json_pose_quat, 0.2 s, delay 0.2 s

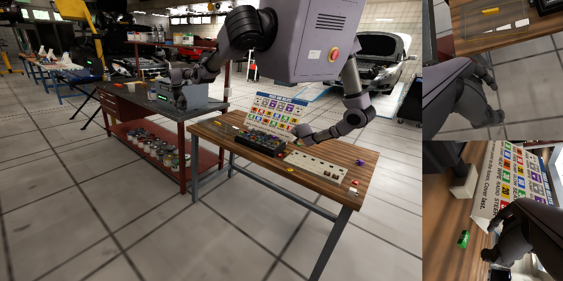R 270 -477 59, 6 -75 -66, 99 -3 13, 20, tips 15 22 124, 23 70 125, 5 44 74, -11 40 66, -27 38 59. L 598 259 217, -46 34 -82, -51 65 56, 24, tips 15 -20 124, 23 -73 125, 5 -44 74, -11 -40 66, -27 -38 59. Base. Camera -549 613 631, 79 -40 -46, -43 -90 4
{"right": {"position": [0.270, -0.477, 0.059], "rotation": [0.328, 0.673, 0.613, -0.254], "gripper": 0.020, "thumb": [0.015, 0.022, 0.124], "index": [0.023, 0.070, 0.125], "middle": [0.005, 0.044, 0.074], "ring": [-0.011, 0.040, 0.066], "little": [-0.027, 0.038, 0.059]}, "left": {"position": [0.598, 0.259, 0.217], "rotation": [0.165, 0.334, -0.893, -0.254], "gripper": 0.024, "thumb": [0.015, -0.020, 0.124], "index": [0.023, -0.073, 0.125], "middle": [0.005, -0.044, 0.074], "ring": [-0.011, -0.040, 0.066], "little": [-0.027, -0.038, 0.059]}, "base": [0.000, 0.000, 0.000]}

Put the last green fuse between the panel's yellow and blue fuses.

{"right": {"position": [0.270, -0.477, 0.020], "rotation": [0.329, 0.670, 0.616, -0.252], "gripper": 0.023, "thumb": [0.015, 0.020, 0.124], "index": [0.023, 0.073, 0.125], "ring": [-0.012, 0.040, 0.065]}, "left": {"thumb": [0.014, -0.019, 0.124], "middle": [0.005, -0.044, 0.075], "ring": [-0.011, -0.040, 0.067]}}
